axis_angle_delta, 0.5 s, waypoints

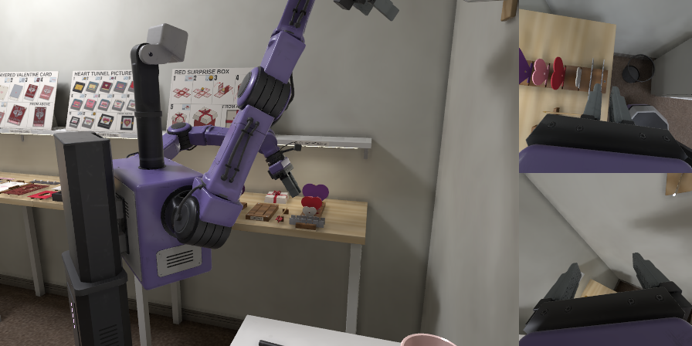R 547 -277 673, 89 -11 -44, -25 -93 -27, 94. L 564 45 131, 32 -42 -85, -81 -58 -2, 18. Base. Camera -241 -913 496, 55 80 -23, 83 -56 0

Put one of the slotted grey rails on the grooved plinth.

right position: 0.0 0.0 0.0; rotation: -0.28 -0.93 -0.23 0.1
left position: 3.0 -2.9 -9.4; rotation: 0.28 0.53 0.80 3.9
base: 0.0 0.0 0.0
